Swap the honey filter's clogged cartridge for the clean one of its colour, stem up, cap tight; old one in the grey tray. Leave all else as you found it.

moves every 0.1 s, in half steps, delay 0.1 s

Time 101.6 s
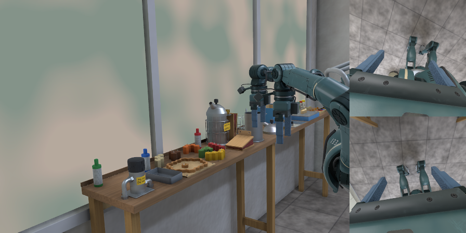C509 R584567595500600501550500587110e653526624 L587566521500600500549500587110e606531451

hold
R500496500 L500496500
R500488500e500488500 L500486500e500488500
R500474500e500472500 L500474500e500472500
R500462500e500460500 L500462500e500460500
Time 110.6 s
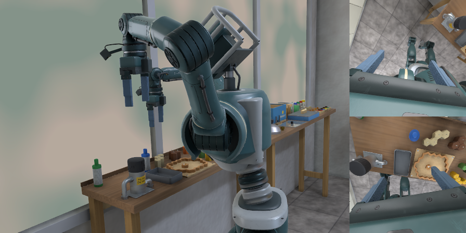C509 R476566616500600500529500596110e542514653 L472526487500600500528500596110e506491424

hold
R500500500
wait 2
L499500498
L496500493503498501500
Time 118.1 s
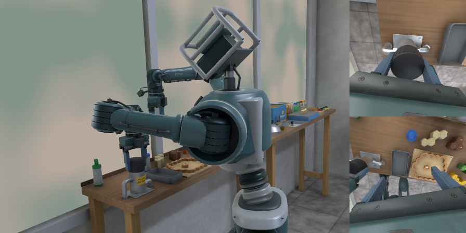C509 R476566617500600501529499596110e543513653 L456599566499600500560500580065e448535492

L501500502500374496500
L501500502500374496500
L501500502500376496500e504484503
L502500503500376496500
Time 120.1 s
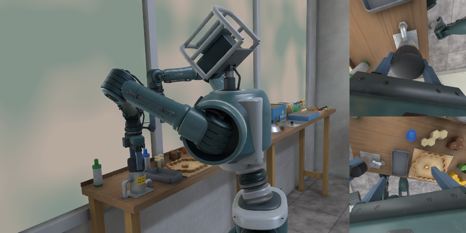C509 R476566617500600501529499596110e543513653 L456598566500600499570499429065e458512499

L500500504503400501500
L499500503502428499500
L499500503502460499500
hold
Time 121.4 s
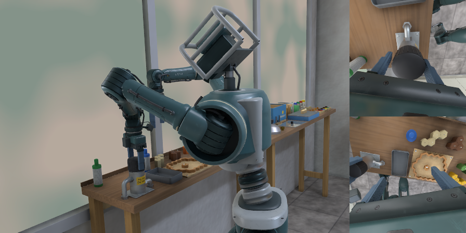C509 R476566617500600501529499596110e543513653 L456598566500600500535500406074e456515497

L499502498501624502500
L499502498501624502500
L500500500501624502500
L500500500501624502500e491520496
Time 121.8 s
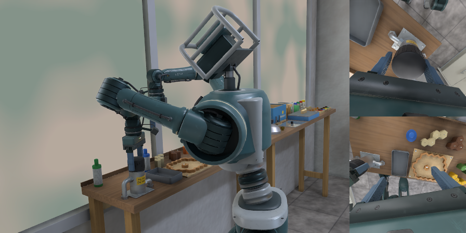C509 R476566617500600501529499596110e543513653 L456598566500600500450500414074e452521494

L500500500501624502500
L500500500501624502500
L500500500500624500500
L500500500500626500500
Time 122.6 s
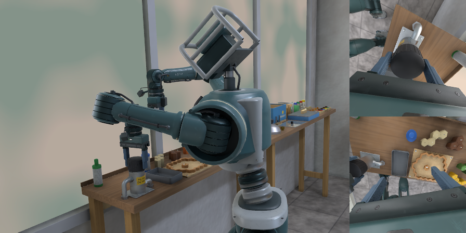C509 R476566617500600501529499596110e543513653 L456598566500600500434500575074e449530492

L500500500501624502500
L500500500501624502500
L500502500500624500500
L500500500500624500500e498510501
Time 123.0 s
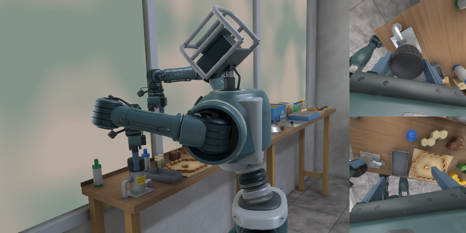C509 R476566617500600501529499596110e543513653 L456598566500600500516500599074e448534492

L500500500501624502500
L500500500501626502500
L500500500501622502500
L500500500501600502500
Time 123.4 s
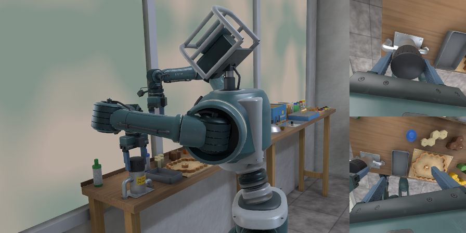C509 R476566617500600501529499596110e543513653 L456598566500600500581500559074e447537492

L500500500500574500500
L500500500500540500500
hold
hold
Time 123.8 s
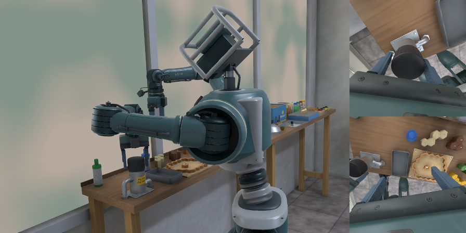C509 R476567617500600501529499596110e543513653 L456598566500600500598500518074e447538492

L500500500500478500487
L500500500500452500500
L500500500499418498500e503486501
L498500501499392498492
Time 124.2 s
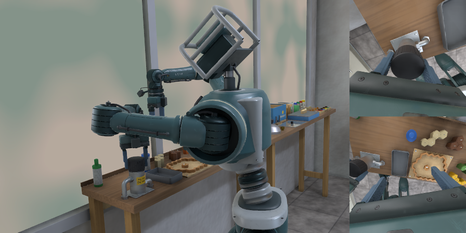C509 R476566617500600501529499596110e543513653 L456598566500600500592500539066e447537492

L500500500499378498500
L500498500499374498500
L500498500498374497500
L500498500498374497500e504482503
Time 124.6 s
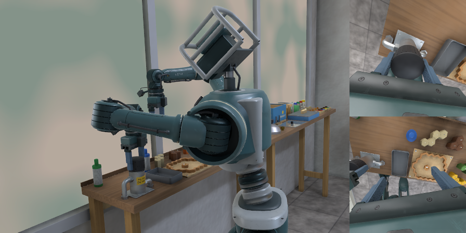C509 R476566617500600501529499596110e543513653 L456598566499600500530500595065e448534492

L501498502500376496500
L501498502500376496500
L501498502500376496500
L501498502500374496500e505482502
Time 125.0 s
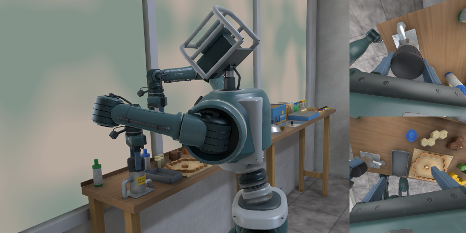C509 R476566617500600501529499596110e543513653 L456598566498600500436499577065e449530492

L501498502502374495500
L500498504502374495500
L500496504502376495500
L500496504502374495500e508476502
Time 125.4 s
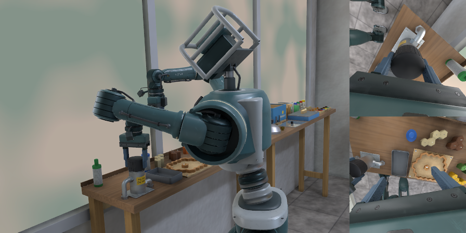C509 R476566617500600501529499596110e543513653 L456598565498600499401498510065e450526493

L500496504502374495500
L500496504503374496500
L498496505504376495500
L498496505504376495500
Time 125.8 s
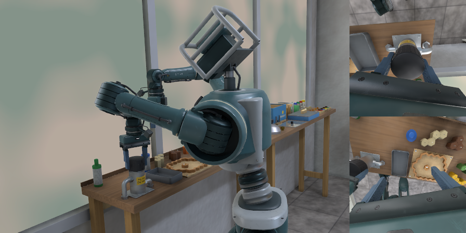C509 R476566617500600501529499596110e543513653 L456598565498600498430498429065e453521495

L497496504504374495500e513472502
L497496504505374497500
L497496504503374498500
L497496504503374498500
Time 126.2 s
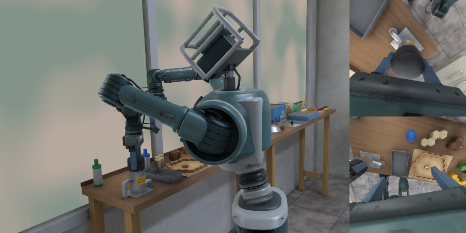C509 R476567617500600501529499596110e543513653 L456598565499600498511498401065e456515497

L497496504503376498500
L499496503503378498500
L498496501502398499500
L498496501503426501500
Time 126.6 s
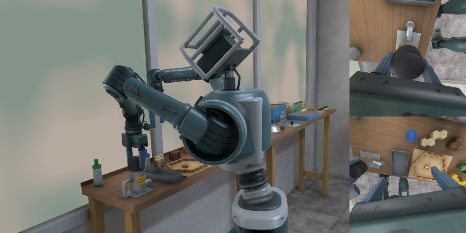C509 R476567617500600501529499596110e543513653 L456598566500600499583499444065e460509499

L498496501503460501500
hold
hold
hold
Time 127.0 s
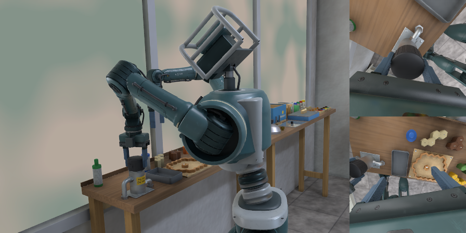C509 R476566617500600501529499596110e543513653 L456598566500600499594500466065e461508500

L500500500500500500500
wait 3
L500498500503522501510
L500496500503550501509
L500496500503582501500
L500500500501608502500
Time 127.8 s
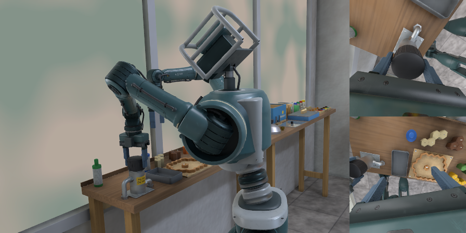C509 R476566617500600501529499596110e543513653 L456597566500600500584500445075e459510498

L500500500501622502500
L500500500501624502500
L500500500501624502500
L500502500501624502500
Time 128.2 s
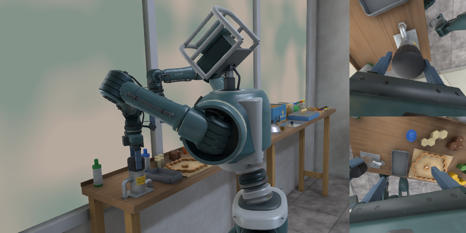C509 R476567617500600501529499596110e543513653 L456597566500600500514500401074e454517495

L500502500500624500500
L500502500500624500500
L500500500503624501500e489522492
L500500500503624501500
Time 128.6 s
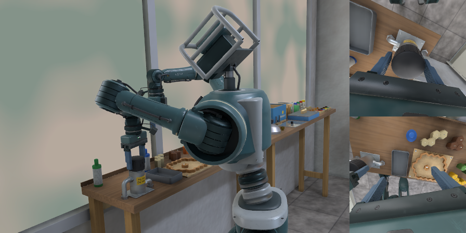C509 R476566617500600501529499596110e543513653 L456597566500600500424500435074e451523494

L500500500501624502500
L500502500501624502500
L498500501501626502500
L500500500501626502500
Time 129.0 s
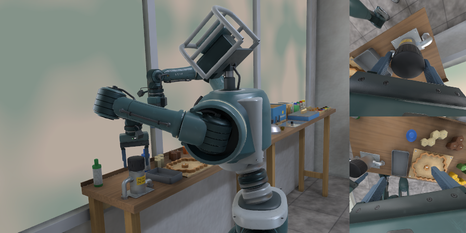C509 R476567617500600501529499596110e543513653 L456597566500600500402500518074e450528493

L500500500501624502500e495516496
L500500500501624502500
L500502500500624500500
L500502500500624500500
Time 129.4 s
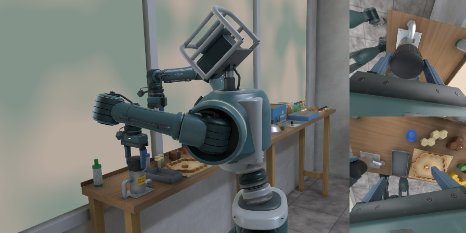C509 R476567617500600501529499596110e543513653 L456597566500600500452500588074e449531492

L500502500501624502500
L500500500501626502500e497510495
L500500500501626502500
L500500500500624500500
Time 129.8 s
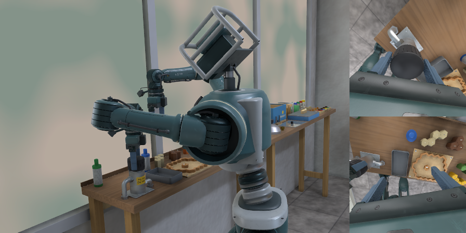C509 R476566617500600501529499596110e543513653 L456598566500600500538500592074e448534492

L500500500500624500500
L500500500501620502500
L500500500503600501500
L500500500500574500500
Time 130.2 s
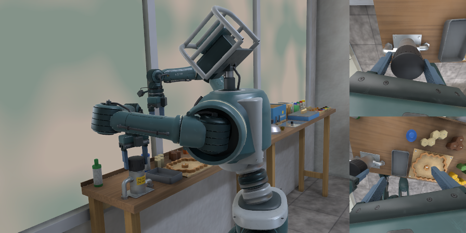C509 R476566617500600501529499596110e543513653 L456598566500600500591500542074e447538491

L500502500500540500500
L501502502500516500500
L500500500
hold
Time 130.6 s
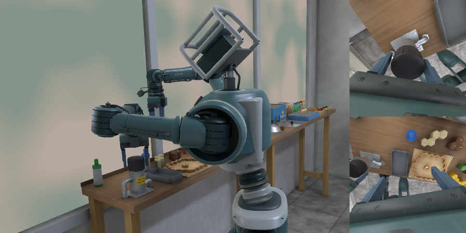C509 R476567617500600501529499596110e543513653 L456598566500600500599500517074e447538492

L500500500500494500486
L500500500500476500500e501492497
L500500500500452500500
L500498500500420500500
